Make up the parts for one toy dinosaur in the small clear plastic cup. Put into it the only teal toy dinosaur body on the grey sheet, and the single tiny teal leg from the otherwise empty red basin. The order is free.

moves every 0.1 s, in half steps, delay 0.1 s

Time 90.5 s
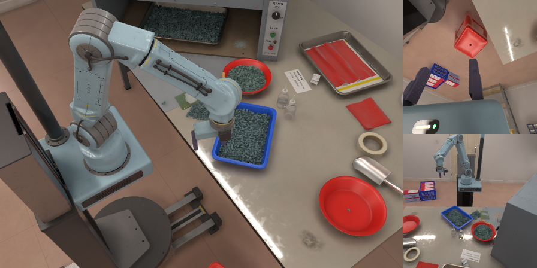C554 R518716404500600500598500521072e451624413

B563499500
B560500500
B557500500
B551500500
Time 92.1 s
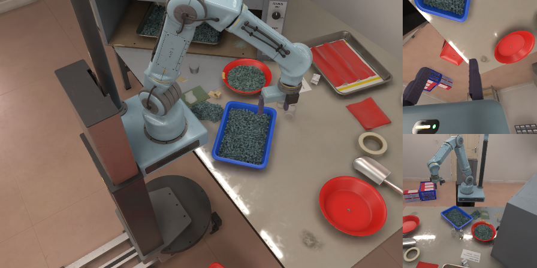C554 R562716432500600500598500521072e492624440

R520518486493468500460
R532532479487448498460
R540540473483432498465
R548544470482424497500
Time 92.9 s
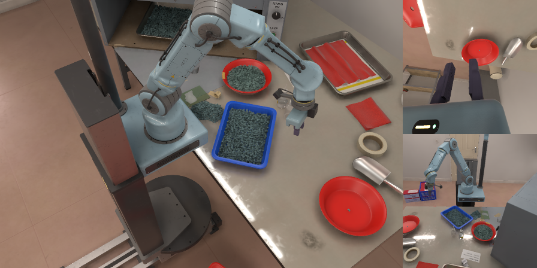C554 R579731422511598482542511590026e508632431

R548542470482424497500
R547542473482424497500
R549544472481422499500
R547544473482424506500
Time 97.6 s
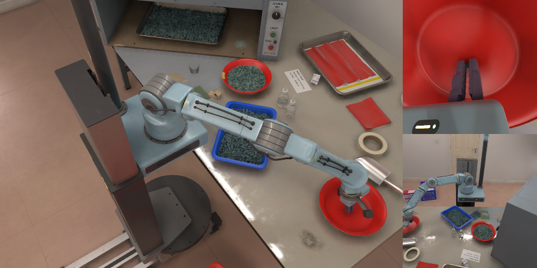C554 R629806386518596478417503444006e550715403

hold
hold
R500488500
R498472501
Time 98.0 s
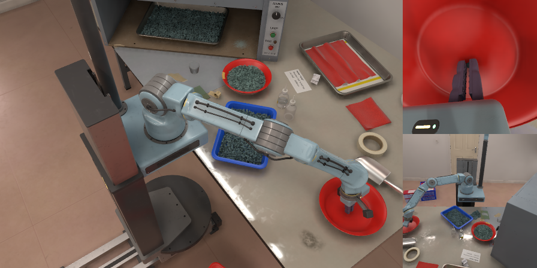C554 R629805386518596478417503444006e550715403

R496444505500494500500
R491422512502490499500e479432480
R485408522502484499500
R481406534501480497500
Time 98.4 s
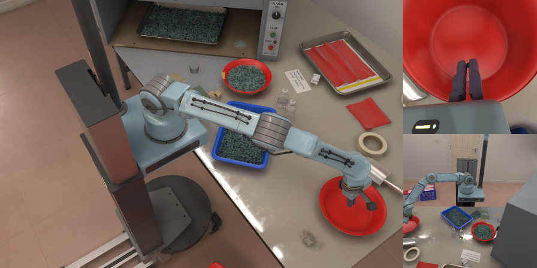C554 R627790388520596480421503438006e546701400

R471416558501480497500
R459438577502482499500
R453458591502484499500
R450472601502484499500e483432526
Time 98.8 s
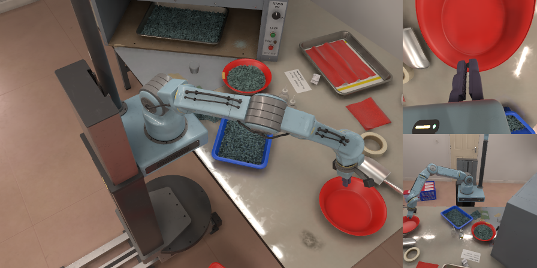C554 R619775403524596483431505428006e540680402

R450484601500484500500e487444530
R449490599500486500500e492450535
R450492601502486499500
R449492603502484499500
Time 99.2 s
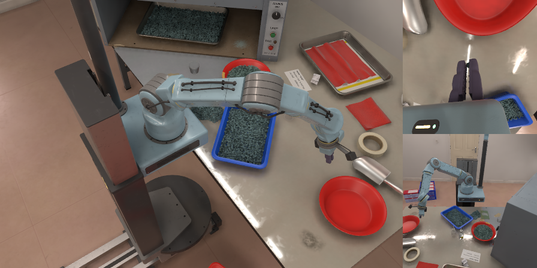C554 R607772425527595487440506420006e538668410

R449492599502484499500
R448492597502484499500e497464548
R444494599502484499500e497468548
R444494599500484500500e499472551
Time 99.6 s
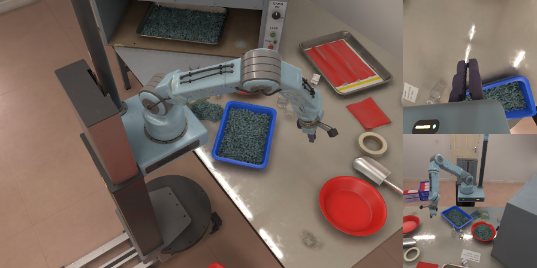C554 R595771447530595491450507414006e537660421

R444494595500484500500e499476551
R441496594502484499500e499478551
R438498596501484497500e503484549
R435498595501484497500e503488549
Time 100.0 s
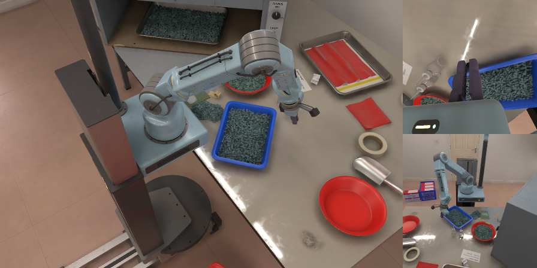C554 R582770467532595495461508408006e537655432

R433500592500482500500e505492548
R434500589500480500500e507494549
R434500589500476500500e508498551
R429502589500474500500
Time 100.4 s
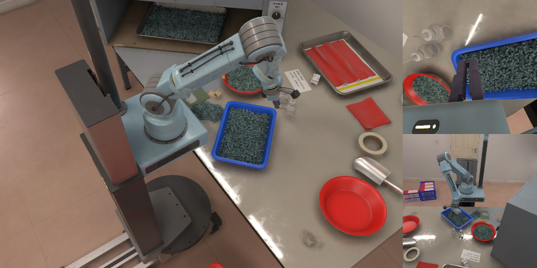C554 R567770487533594500476508403006e538654443

R427504586501472502500
R426504584501472502500
R423506583500472500500e510510561
R422508584500472500500e510514566
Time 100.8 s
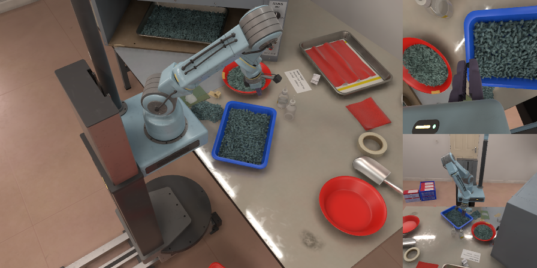C554 R551771505532594507497508400006e540655456

R421508580500472500500e506516570
R420508578500474500500e503516577
R419508579500474500500e499516579
R416510578501472502500e495518584
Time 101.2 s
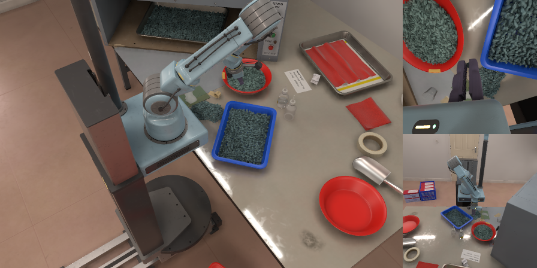C554 R533772523530594513517508402006e540659473

R418508577500472500500e489520585
R419508576500472500500
R419510576500472500500
R418510577500472500500
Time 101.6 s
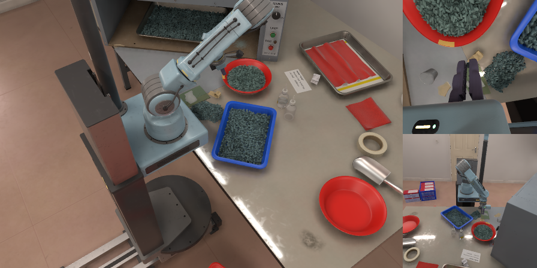C554 R515774539527594519538508408006e536663492

R420516578500472500500e475530584
R420522578501472502500
R425532578501472502500
R428538576500472500500
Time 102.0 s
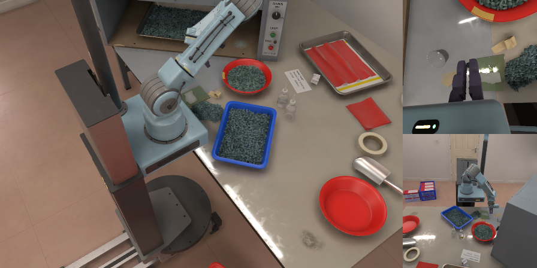C554 R497779556522595524556508418006e530670510

R438542568502474499500
R447544560502476499500e476554562
R463534544500482500500
R479524528501488502500
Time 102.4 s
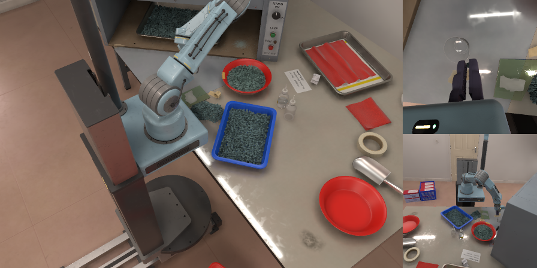C554 R486788569518594528569508428006e524680524

R491510512
hold
hold
hold
R501504502495500503500
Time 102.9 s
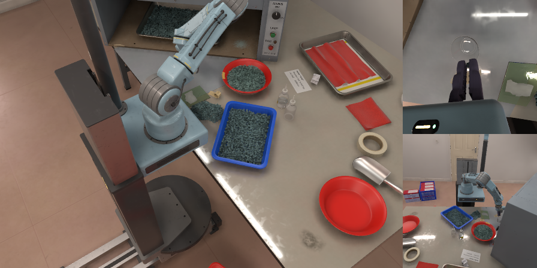C554 R485789571517594529571509430006e523682525

R503506505488500507500
R505510509479500512500
R504512511477500516500
R504514514475502517500
